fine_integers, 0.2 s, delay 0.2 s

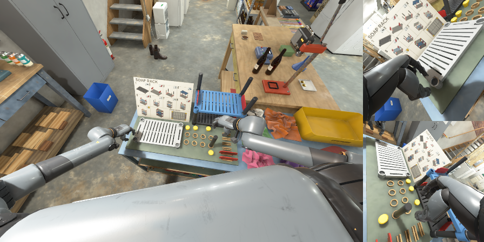R 394 -279 227, 0 0 -100, 91 42 1, 48, tips 16 15 123, 26 79 125, 6 79 125, -13 40 66. L 505 267 107, 0 1 -100, -78 62 0, 19, tips 16 -22 123, 26 -71 125, 6 -44 75, -13 -40 66. Base. Head -10 59. Camera 117 -12 856, 51 -9 -86, -17 -99 0
39415,-27886,22716,16868,26479,89,4816,1621,1453,12336,2648,7915,12472,560,7924,12468,-1312,4030,6643,50503,26741,10702,-13666,28218,41,1879,1617,-2201,12310,2571,-7103,12482,560,-4358,7518,-1309,-4001,6632,0,0,0,-1688,10277

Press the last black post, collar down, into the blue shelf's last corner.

37816,-26386,19774,16447,26840,36,4811,1631,1461,12338,2633,7991,12467,560,7919,12472,-1320,4029,6654,50516,26754,10682,-13668,28222,38,1897,1628,-2203,12312,2544,-7160,12481,560,-4361,7486,-1320,-3992,6631,-2,-1,-3,-1660,10262
